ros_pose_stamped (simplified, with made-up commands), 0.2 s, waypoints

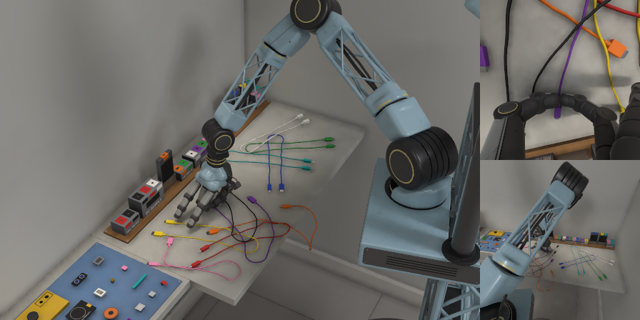R 672 -123 826, 8 6 -99, 48 87 9, 0, tips 0 -12 159, 30 125 157, 0 7 162, -30 125 157. Base. Camera 116 1435 2290, 22 -76 -61, -96 -27 -2
pose: {position: {x: 0.6719, y: -0.1228, z: 0.8260}, orientation: {x: 0.252, y: 0.966, z: 0.040, w: 0.032}}
gripper: {position: 0.0000}
thumb: {thumb_x: 0.0000, thumb_y: -0.0122, thumb_z: 0.1586}
index: {index_x: 0.0303, index_y: 0.1247, index_z: 0.1568}
middle: {middle_x: 0.0000, middle_y: 0.0071, middle_z: 0.1620}
ring: {ring_x: -0.0303, ring_y: 0.1245, ring_z: 0.1569}
base: {forward: 0.0000, left: 0.0000, turn_left: 0.000}

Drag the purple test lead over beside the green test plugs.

pose: {position: {x: 0.6737, y: -0.1213, z: 0.8358}, orientation: {x: 0.252, y: 0.966, z: 0.040, w: 0.032}}
gripper: {position: 0.0001}
thumb: {thumb_x: 0.0000, thumb_y: -0.0032, thumb_z: 0.1526}
index: {index_x: 0.0303, index_y: 0.1177, index_z: 0.1628}
middle: {middle_x: 0.0000, middle_y: -0.0089, middle_z: 0.1510}
ring: {ring_x: -0.0303, ring_y: 0.1175, ring_z: 0.1629}
base: {forward: 0.0001, left: 0.0000, turn_left: 0.000}
